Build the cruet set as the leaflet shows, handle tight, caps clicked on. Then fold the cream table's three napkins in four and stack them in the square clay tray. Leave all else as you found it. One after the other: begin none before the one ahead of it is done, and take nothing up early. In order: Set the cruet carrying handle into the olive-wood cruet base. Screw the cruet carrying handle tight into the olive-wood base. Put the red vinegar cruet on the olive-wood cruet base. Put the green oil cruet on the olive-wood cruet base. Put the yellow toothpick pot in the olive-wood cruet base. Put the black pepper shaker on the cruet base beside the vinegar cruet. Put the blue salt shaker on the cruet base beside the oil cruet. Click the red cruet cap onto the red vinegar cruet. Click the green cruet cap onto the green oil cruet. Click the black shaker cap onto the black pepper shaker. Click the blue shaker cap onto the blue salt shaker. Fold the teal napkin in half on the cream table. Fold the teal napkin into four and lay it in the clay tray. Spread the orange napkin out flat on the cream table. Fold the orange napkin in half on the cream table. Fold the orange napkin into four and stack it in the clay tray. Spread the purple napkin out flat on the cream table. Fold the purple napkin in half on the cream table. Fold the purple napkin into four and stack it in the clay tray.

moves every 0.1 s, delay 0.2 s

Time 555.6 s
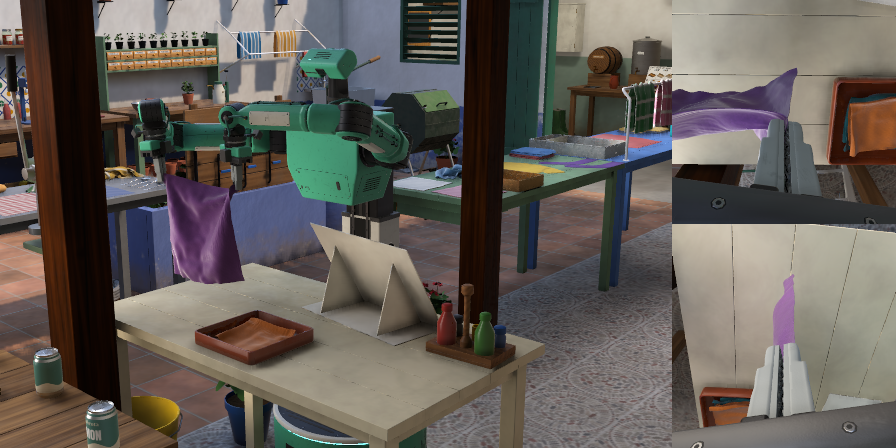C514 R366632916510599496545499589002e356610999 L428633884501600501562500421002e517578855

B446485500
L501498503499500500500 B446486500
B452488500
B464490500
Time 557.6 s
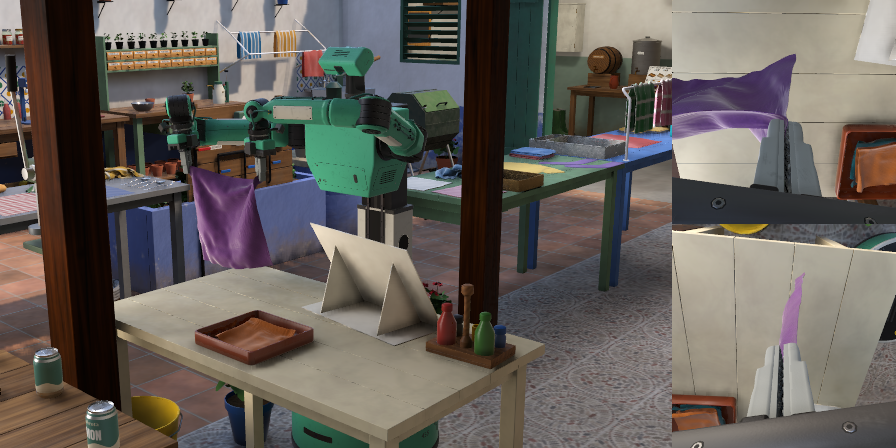C514 R380632947509599496545500589002e370610999 L443632916501600500562500421002e531578886

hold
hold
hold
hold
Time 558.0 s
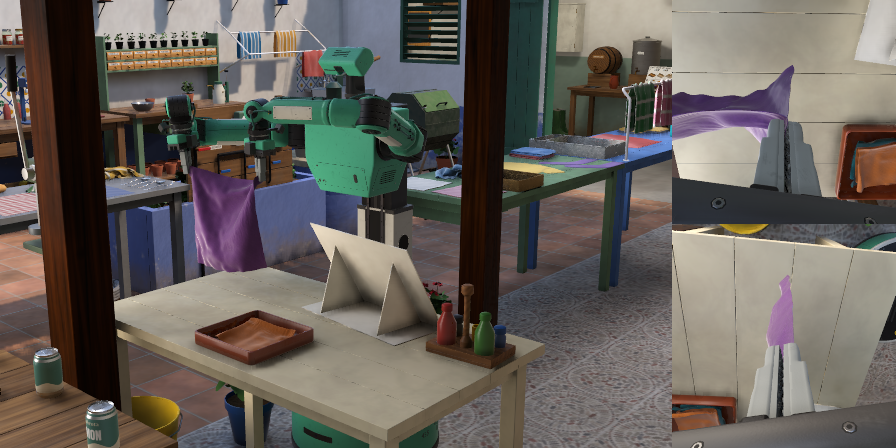C514 R380632947509599496545500589002e370610999 L443632916501600500562500421002e531578886

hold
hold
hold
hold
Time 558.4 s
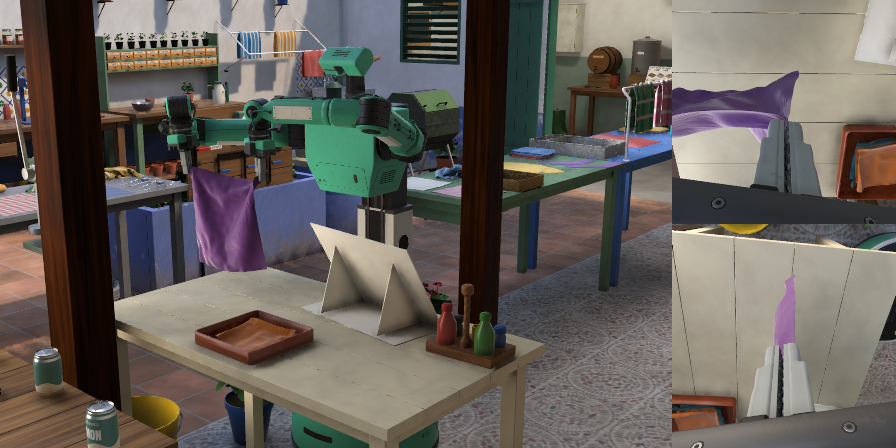C514 R380632947509599496545500589002e370610999 L443632916501600500562500421002e531578886

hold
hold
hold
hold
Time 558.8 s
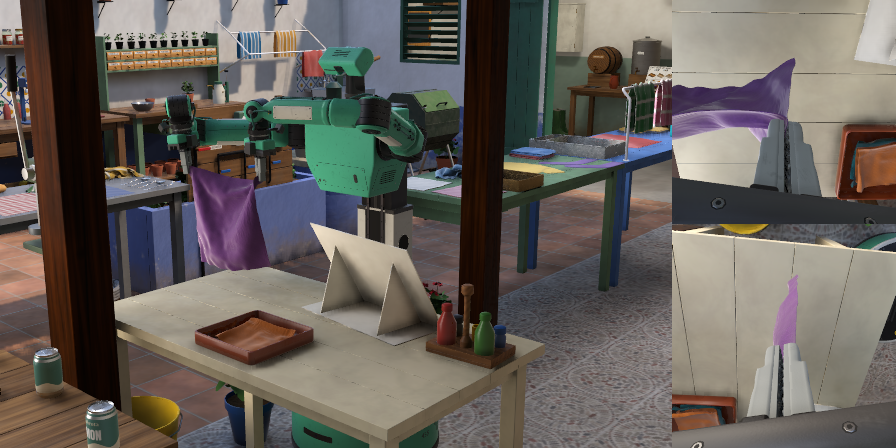C514 R380632947509599496545500589002e370610999 L443632916501600500562500421002e531578886

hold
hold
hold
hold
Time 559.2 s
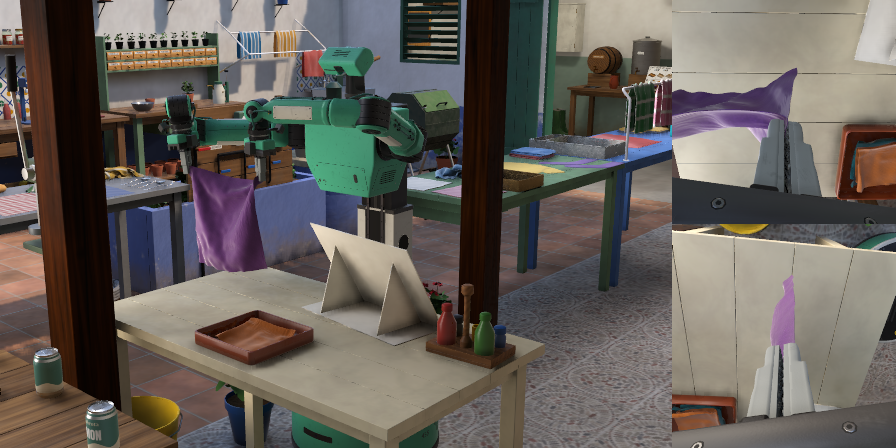C514 R380632947509599496545500589002e370610999 L443632916501600500562500421002e531578886

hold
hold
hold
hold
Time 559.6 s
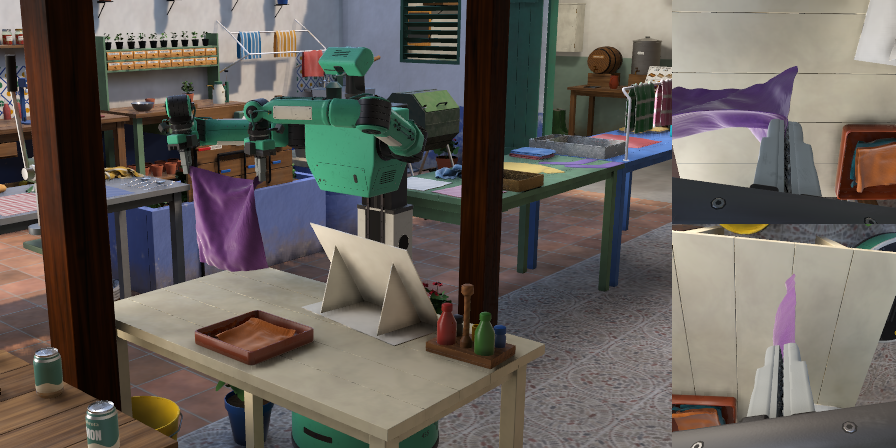C514 R380632947509599496545500589002e370610999 L443632916501600500562500421002e531578886

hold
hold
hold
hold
